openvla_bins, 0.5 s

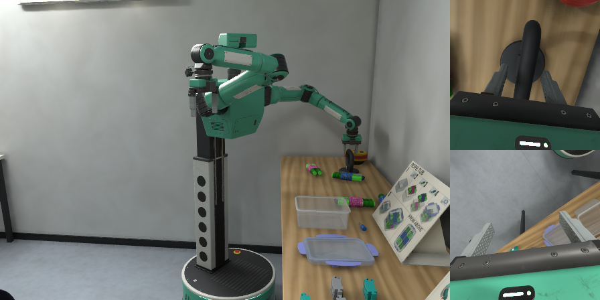R -76 -143 1387, 1 97 23, 61 -19 77, 110. L 791 16 2353, 6 88 47, 99 2 -16, 56. Base. Camera 692, -2 -97 -23

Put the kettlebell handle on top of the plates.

128 128 128 128 128 128 255 128 131 129 128 128 127 37 128 128 128
